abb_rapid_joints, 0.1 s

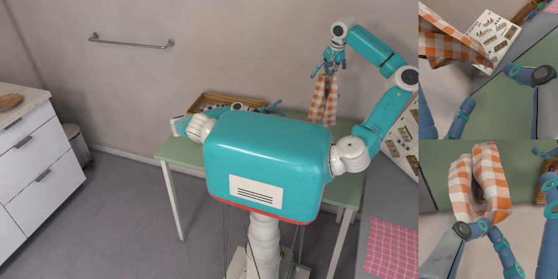R joints 110 50 -58 87 107 -103 23, 460 -122 437, 21 15 -97, 69 68 25, 0, tips 0 -5 124, 75 0 122, 0 7 123, -75 0 122. L joints 36 51 -44 115 135 -31 17, 395 49 201, 5 -100 -3, -100 -5 1, 50, tips 0 32 123, 96 0 108, 0 -32 123, -96 0 108. Torso joints 424. Base. Camera -833 -241 1095, 68 38 -62, 42 -90 -9
T_ROB_R: MoveAbsJ [110.2,50.0,-57.8,86.7,106.9,-103.2,23.3], vmax, fine, tool0;
T_ROB_R: g_MoveTo 0.0;
T_ROB_R: Set_thumb [0.0,-4.8,123.9];
T_ROB_R: Set_index [75.2,0.0,121.6];
T_ROB_R: Set_middle [0.0,6.6,122.5];
T_ROB_R: Set_ring [-75.2,0.0,122.2];
T_ROB_L: MoveAbsJ [35.6,50.8,-44.1,115.0,134.7,-30.7,17.2], vmax, fine, tool0;
T_ROB_L: g_MoveTo 50.2;
T_ROB_L: Set_thumb [0.0,31.8,123.2];
T_ROB_L: Set_index [96.1,0.0,108.2];
T_ROB_L: Set_middle [0.0,-31.8,123.3];
T_ROB_L: Set_ring [-96.3,0.0,108.5];
Set_torso [424.4];
Set_base [0.0,0.0,0.0];

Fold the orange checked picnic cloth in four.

T_ROB_R: MoveAbsJ [110.5,50.2,-58.2,87.3,106.9,-103.0,28.3], vmax, fine, tool0;
T_ROB_R: Set_thumb [0.0,28.3,92.6];
T_ROB_R: Set_index [75.6,0.0,121.4];
T_ROB_R: Set_middle [0.0,-34.2,78.4];
T_ROB_R: Set_ring [-75.9,0.0,121.7];
T_ROB_L: MoveAbsJ [35.8,50.4,-44.1,114.3,134.8,-31.2,17.1], vmax, fine, tool0;
T_ROB_L: g_MoveTo 50.4;
T_ROB_L: Set_index [96.4,0.0,108.0];
T_ROB_L: Set_middle [0.0,-31.4,123.3];
T_ROB_L: Set_ring [-96.6,0.0,108.1];
Set_base [0.1,0.0,0.0];
